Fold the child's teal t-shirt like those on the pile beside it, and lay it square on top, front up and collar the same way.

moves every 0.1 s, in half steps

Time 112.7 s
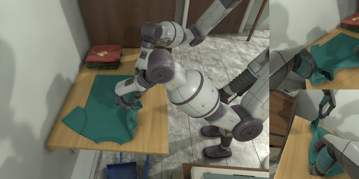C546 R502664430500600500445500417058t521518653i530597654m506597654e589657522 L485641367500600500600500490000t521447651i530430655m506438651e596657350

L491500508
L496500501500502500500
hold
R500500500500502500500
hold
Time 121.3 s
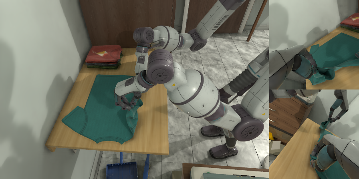C546 R500669428500600500472500404016t522540653i530576654m506577654e588659511 L485641367500600500599500490000t521447651i530430655m506438651e597657350

Rt500507499i500498500m500499500
R500506500t501512497i500494499m500497499
R500506500t501515496i500492498m500496499
R500506500t501513496i500492498m500496499
R500506500t501514495i499490497m500495499
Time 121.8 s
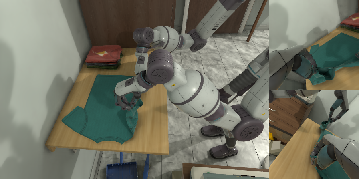C546 R500669428500600500472500404004t522549651i530572653m506574653e588659511 L484641367500600500599500490000t521447651i530430655m506438651e596657350

R499506499t501514495m500495499
Rt502517493i499488496m500493498
R499508499t502519493i500487496
Ri500487495
R499506499t502520492i500487495m501493497
Ri500487495
hold
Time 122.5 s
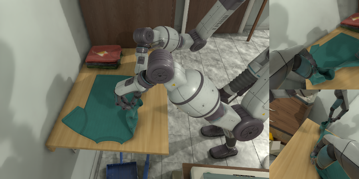C546 R500669427500600500472500404002t522549651i530571653m506573653e588659511 L485641367500600500599500490000t521447651i530430655m506438651e596657350

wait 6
R497502500500502500500
R497496500500506500500
R496488501500510500500
R494482500500512500500i499486495
R493478501501514501500
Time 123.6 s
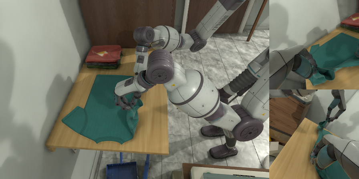C546 R499668427500600500468500405002t522549651i530571654m506573653e588660510 L484641367500600500599500490000t521447651i530430655m506438651e596657350

R493478501501516501500
R490478501500516500500t502521492
R487478501500518500500m500493498 L499502501
R483478503500524500500 L489502503
R480480503500528500500i500485494m500492497 L479504504500500497500
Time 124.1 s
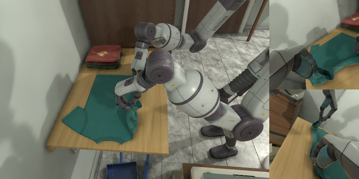C546 R496661427500600500452500412002t522549651i530571654m506572654e587660508 L484641367500600500599500490000t521447651i530430655m506439651e596657350

R476482504500530500500 L469506505500500494500
R474484505501532501500t503522491e492496497 L465510507500500494500
R473488507501532501500e484490513 L459510507500500494500
R473492507501532501500e486492508 L459512507499500493500
R472496505500532500500 L457514508
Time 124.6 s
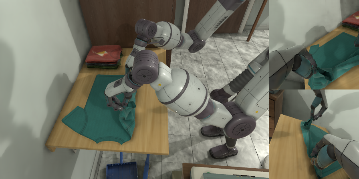C546 R489658429500600501430500428002t521549651i531571654m506572654e585659507 L475643368505600500599495490000t521447651i530430655m506438651e588653352

R473500504500532500500 L457520508497500494500e470478490
R473502504500530500500e494498497 L459524507499500493500e472474471
R476506504501528501500e487492515 L459526504499500493500e472474477
R474510505501528501500e491494511 L463530505500500494500
R479512504500526503500 L466530505500500494500
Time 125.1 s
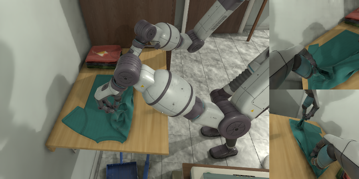C546 R483659430500600501414501449001t521549651i531571654m506572654e582658506 L465649370512599498599488490000t521447651i530430655m506438651e580648349

R482512504499524501500 L470530504500500494500
R484510501500522500500e496498499 L475530503500500494500
R484510501501520501500e487492513 L477526503500500494500
R484508504501516501500e486490517 L482522504
Re494496508 L490514504499500499500
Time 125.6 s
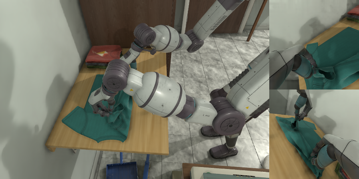C546 R479661430500600500406500465001t520549651i531570654m506572654e581657506 L459656371517599499598483490000t521447651i530430655m506438651e576645351

L496504501
hold
hold
hold
hold
R499502501500502500500
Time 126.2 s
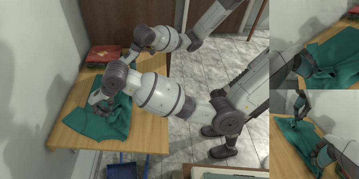C546 R478661431500600500406500466001t520549651i531570654m506572654e581657506 L458657371517598498598483490000t521447651i530430655m506438651e575645351

hold
R500500500
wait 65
L503500500
R506498500500506500500 L510492499501500501500
R513496499497514500500 L520484497501502504500
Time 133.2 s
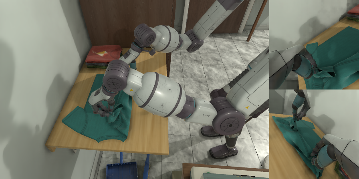C546 R478661431500600500405500468001t520549651i531570654m506572654e581657506 L459656371517599498598483490000t521447651i530430655m506438651e576645351

R520494497497520500500 L528476497503504509500
R523496497497522500500 L535474496501504510500
R525496497497524500500e513506499 L540472495501504510500
R524498499496528499500e506500511 L542474495501504510500
R524498499494530500500e507502507 L545478495501506510500
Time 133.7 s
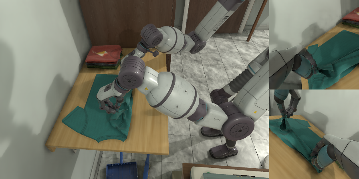C546 R484660430500600496400499491001t520550651i531570654m506572654e585659505 L468649370507600499599493486000t521447651i530430655m506438651e584650348

R525502497493530499500e510506502 L548484495503506509500
R527506496493530499500e508504506 L550490493503508506500
R524508499493532499500e513506499 L550494493501508504500
R524510499493530499500e520510486 L547500493500508503500
R521512499493526496500e514508492 L545504495500508503500
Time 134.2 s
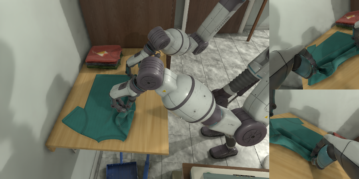C546 R491662429499599489401501517001t520550651i531570654m506572654e589661504 L480647369501600500598498479000t521447651i530430655m506438651e595654344

R517508497494522497500e504502501 L540504495501506504500
R514508500496520499500e501498507 L533506496501506501500
Re501500504 L518504499
R503502500
hold
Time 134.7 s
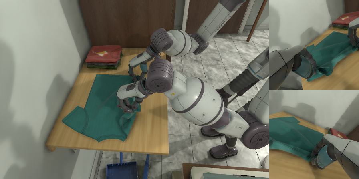C546 R493663429498599486404502527001t520550651i531570654m506572654e590661505 L486648368500600500597500476000t521447651i530430655m506438651e602657342

hold
hold
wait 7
R499500501497508500500 L493500501
R494500503494516500500 L484502501
R491498503492522500500e496500496 L477502503500502497500
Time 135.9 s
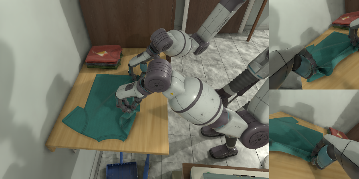C546 R492663429498599484405503532001t520550651i531570654m506572654e591662503 L484648368500600500597500476000t521447651i530430655m506438651e600656342

R491498503489524500500e486492508 L475504503499502496500
R490498504487528501500e490494504 L472502503499502496500
R490498504487530501500e493496499 L470504504499502496500
R490498504487532501500e489496497 L469506503500502494500
R487498504487532501500e492498491 L466506503
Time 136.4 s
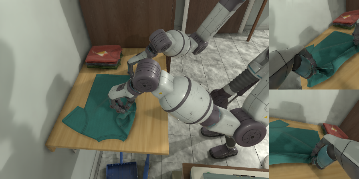C546 R490662430492597475416507553000t520550651i531570654m506572654e588661504 L478649369505600500596495474000t521447651i530430655m506438651e593653343

R487500504486534500500e493500490 L466510503499502496500
R487500504484534498500t504521492e490496493 L467510504499502496500
R487500504484532498500e493498487 L470514504500502494500
R487502504486530497500e503504475 L469516505500500494500
R487504504486528497500m501491497e506508466 L470520504499500493500
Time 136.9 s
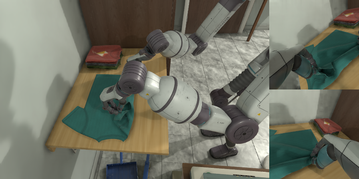C546 R486662431485593466434516573000t520551651i531570654m506572654e587661500 L470652370510600499596490473000t521447651i530430655m506438651e586649345

R487504504484526496500 L472522503499500493500
R487506504484526496500 L475524503499500493500
R489504503487526496500i498485494 L477524503500500494500
R490506504489524497500 L479524501499500496500
R489506503489522497500t505522491 L482526501499500496500
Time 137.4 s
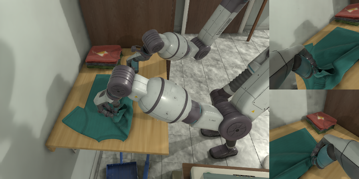C546 R483663431480589459451528582000t519550651i530570654m506572654e589663491 L464658370516599499595485473000t521447651i530430655m506438651e580647347

R490506504489520497500 L483524503499500496500
R491504503489520497500 L483522503500500494500
R493506504492518497500 L484518501
R494504500493514499500 L489516503500500497500
R497502500 L493510501
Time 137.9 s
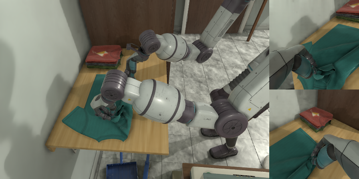C546 R481664432475585454466537586000t519550651i529570654m506572654e591663485 L460664371520598498594480473000t521447651i530430655m506438651e577645348

hold
R499500501500502500500
hold
hold
hold
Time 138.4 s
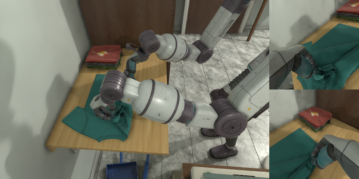C546 R480665432474585453468538587000t519550651i529570654m506572654e591663484 L459664371520598498594480473000t521447651i530430655m506438651e576645348

hold
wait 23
R500500506e493496521 L500502500
R498502510e488494534 L497506500
R497502514e487494538 L496508501
R497502514e490496532 L496508501
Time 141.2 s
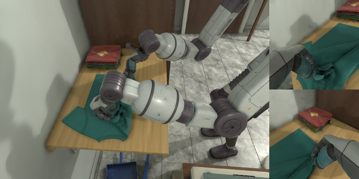C546 R480665434474585454468538587000t519550651i529570654m506572654e589662489 L459665371520598498594480473000t521447651i530430655m506438651e576645349

R497500514e488494534 L497506500
R498500513t505521491e490492532 L494506500
R498500513t504515494i500490496m500494497e490492532 L491504503t503486495i500514495m500498501
R497500514t503502499i500497499m500498499e488492531 L487502504t501497499i500506498m500495502
R496500516t503490502i501506501m499504500e488492534 L484502504t500509502i500497500m500490503
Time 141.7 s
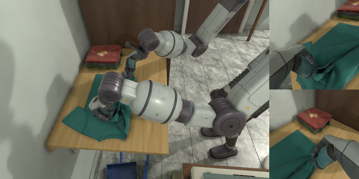C546 R479665437474585454468538587002t519549652i529570654m506572654e586661497 L457666371520598498594480473000t521448652i530430655m506435652e575644349

R496500516t503493502i500504501m500502500e488492534 L484502504t500507502i499500500m500493503
R496500516t502490502i501507501m500506501e488490534 L486500506t500511502i500496500m500493502
R497500517t500496501i500503501m500502501e490490532 L486500506t500504501i500499500m500498501
R498500521t500495500i500504500m500506500 L480500505t500505500i500496500m500495500
R500500525t500494500i500506500m500507500 L474500505t500506500i500493500m500493500
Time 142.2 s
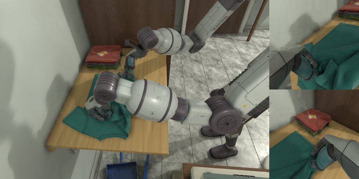C546 R479665441474585454468538587019t522538654i530577655m506577654e584659505 L453667372521598498594480473011t521458654i530427655m506426655e572642351

R501500527500498500500t500492500i500508500m500509500 L470498507t500509500i500490500m500490500
R501498530i500507500m500508500 L469498505t500510500i500490500m500490500
R503500531m500506500 L469500505i500493500e473476496
R504500530 L467498504e475470483
R505494523m499503501 L473492501e478474483
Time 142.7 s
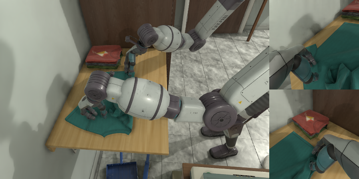C546 R479664449474585453467538587034t522531654i530585655m506586654e586659510 L445666374521598498594479473033t521469653i530415655m506415655e566636351

R507488516 L482484501
R508480511503496500500 L486478503
R510472510506492503500m500499500 L484472501501500504500
R514468506511486506500m501498500e491486531 L487468501500500508500
R517470500514482509500e490484538 L493466501501500513500
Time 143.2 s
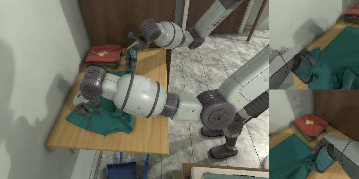C546 R482659451475586456460532586034t522531654i530585655m506586655e586658514 L441660374517599498595483473034t521469653i530415655m506415655e562633350

R517468497515480510500e488484537 L496462501501500513500
R517470494514478509500e491488528 L500466500501500513500
R514472494513482507500e491488523 L500470500500500511500
R511478494510486504500 L501476499501500510500
R509488497506492503500 L500484500
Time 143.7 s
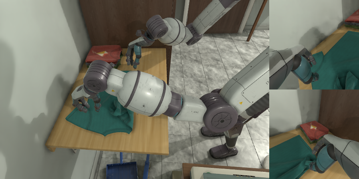C546 R485652450475589462447520582034t522531654i530585655m506586655e583654522 L440653374508600499596492473034t521469653i530415655m506415655e565634348

R504496499
hold
hold
hold
L511500500t500495500i500504500m500504500
L524502502500500503500t500491500i500507500m500508500
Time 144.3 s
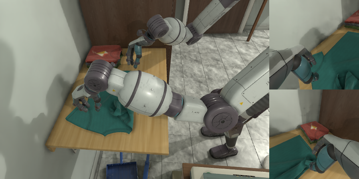C546 R486652450475589462446519582034t522531654i530585655m506586655e583654522 L441652374507600499596493473030t521467654i530417655m506417655e565635348

L534504503t500488500i500510500m500510500
L540504503501498501500t500492500i500511500m500511500
L544502505501498501500t500495500i500506500m500506500
L549506505t500499499i500501499m500501499
L552504505500498503500t501494498i500503499m500502499
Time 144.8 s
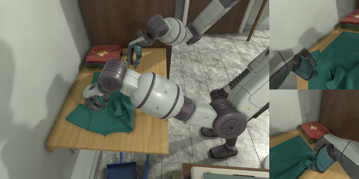C546 R486652450475589462446519582034t522531654i530585655m506586655e583654522 L452653376504600500596496474009t521457653i530427654m506427654e574642346

L557502503t500499500i500502500
L562504503500498503500t500498500i500501500m500501500
L562506503t501493498i500504498m500502499
L562510503501500501500t501486496i500509497m500505499
L561510502t501489497i500507498m500504499
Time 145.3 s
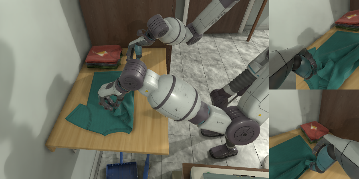C546 R486652450475589462446519582034t522531654i530585655m506586655e583654522 L466654377501600500597499475000t522449651i530432653m506431653e587650343

L558516502500498500500t500495498i500503499
L551518500499498501500t499508502i500497501m500496501
L544526502
L537530500501500501500m500497501
L528536500
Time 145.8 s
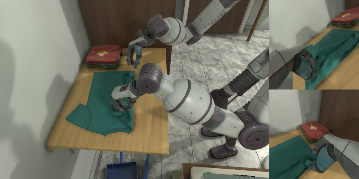C546 R486652450475589462446519582034t522531654i530585655m506586655e583654522 L478659377500600500597500476004t521454653i530430654m506429654e599655341

L521538499i500499501
L517534500
L514530500
hold
hold
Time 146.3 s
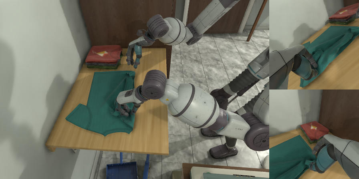C546 R486652450475589462446519582034t522531654i530585655m506586655e583654522 L482666377500600500597501476005t521455653i530429655m506429654e606658341

L500500500
L500502500
hold
hold
L500504500
L500510500
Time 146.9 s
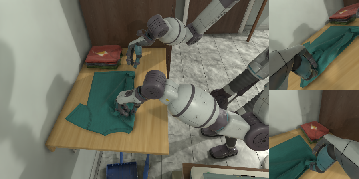C546 R486652450475589462446519582034t522531654i530585655m506586655e583654522 L482667377500600500597500476005t521455653i530429655m506429654e606658341

L500512500
L500510500
L500506500
L500506500
L500504500
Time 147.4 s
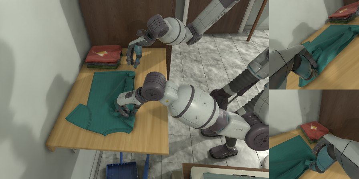C546 R486652450475589462446519582034t522531654i530585655m506586655e583654522 L482669377500600500597500476005t521455653i530429655m506429654e607658341

L500506500
hold
L500506500
L500504500
hold
hold
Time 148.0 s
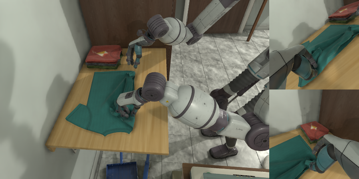C546 R486652450475589462446519582034t522531654i530585655m506586655e583654522 L482669377499600500597501476005t521455653i530429655m506429654e607659341

Lt501501500i500499499m500498500
L499504501500500503500t501504500i500496499m500496500
L496504501501500510500t500502500i500497499m500498500
L496502501503500514500t500505500i500494500m500496500
L494502500504500516500t500504501i500494501m500496501
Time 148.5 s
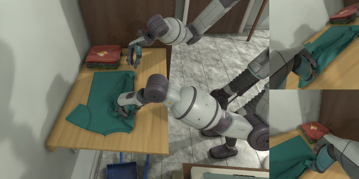C546 R486652450475589462446519582034t522531654i530585655m506586655e583654522 L481669377493600502597507476012t521458653i530426653m506426654e610660341

L493502501t500508501i499490501m500492501
L490504501501500501500t500506501i500495501m500497501
L489506503500500497500t500509500i500496500m500496500
L489506503t500506500i500501500m500499500
L489506503500500497500t500508500i500498500m500496500
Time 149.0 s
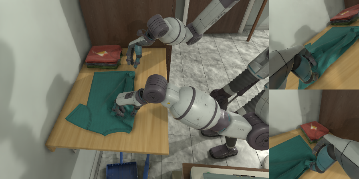C546 R486652450475589462446519582034t522531654i530585655m506586655e583654522 L479669378492600502597509476027t521467653i530419654m506420655e610660342

L489504503t501505500i500499500m500498500
L489504503499500499500t501507500i500495500m500495500
L490504504499500499500t500504500i500498500m500497500
L490504504t500506500i500495501m500494500
L490504504500500497500t500504500m500497500
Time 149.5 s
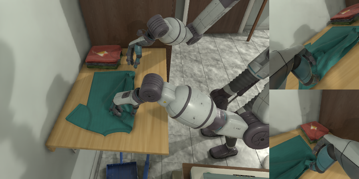C546 R486652450475589463446519582034t522531654i530585655m506586655e583654522 L477669378494600501597506476041t521476653i530415655m506414654e606659342

L490504501t501505500i500494500m500494500
L489504503t501502500i500497500m500498500
L489504503t501504500i500493500m500495500
L490504504500500500500t501502500i500495500m500497500
L490504504t501504500i500491500m500494500
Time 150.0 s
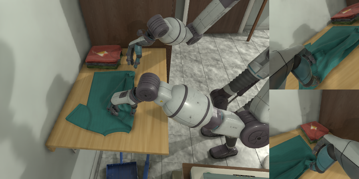C546 R486652450475589463446519582034t522531654i530585655m506586655e583654522 L474669379496600501597505476052t521481653i530407655m506409654e603658343

L489504503t501501500
L489504503500500500500t501504500i500492499m500493500
L490504501t500502500m500494500
L490504504t500505500i500492499m501491500
L489504503500500500500t500503500i500494500
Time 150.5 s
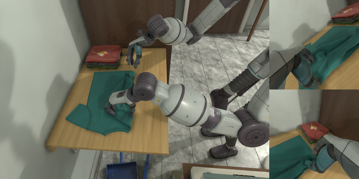C546 R486652450475589463446519582034t522531654i530585655m506586655e583654522 L472670379496600501597504476065t522485653i530399654m506401654e601657344

L489504503t500506500i501492500m501491500
L490504501m500494500
L491504503t500506500i500493500m500492500
L491504503i500495500
L489506503t501507500i500493500m499493500
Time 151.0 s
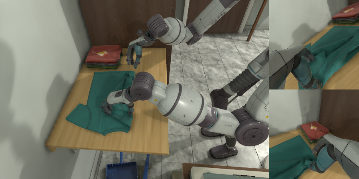C546 R486652450475589463446519582034t522531654i530585655m506586655e583654522 L470670380497600501597503476083t521493653i530389654m506389654e599657345

L489504503500500500500t501505500i500496501
L489504503t501507500i500494501m499493500
L491504503t501509500i500492500m500491500
L493504501t501511500i500489499m500488500
L496506501t501512499i500487498m500486499
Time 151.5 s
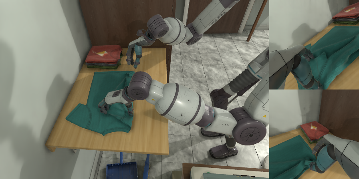C546 R486652450475589463446519582034t522531654i530585655m506586655e583654522 L468670380497600501597503476107t522505653i530377654m505377654e597656346

Lt501511498i499489498m500489499
Lt501509498i500496500m500494500
Li500498501
Lt501502500i500501501m500501501
hold
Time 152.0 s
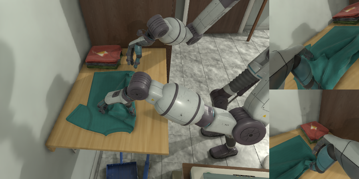C546 R486652450475589462446519582034t522531654i530585655m506586655e583654522 L468670381497600501597503476119t523514651i530370654m505369654e596656346

Lt500498500
Lt500497500
Lt500496501
Lt500495501
Lt500495502
hold
Lt499496501
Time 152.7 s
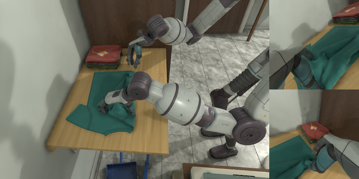C546 R486652450475589462446519582034t522531654i530585655m506586655e583654522 L468670381497600501597503476119t523511652i530371654m505370654e596656346

Lt499497500
hold
hold
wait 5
L500504500500502500500
L499506501499502499500
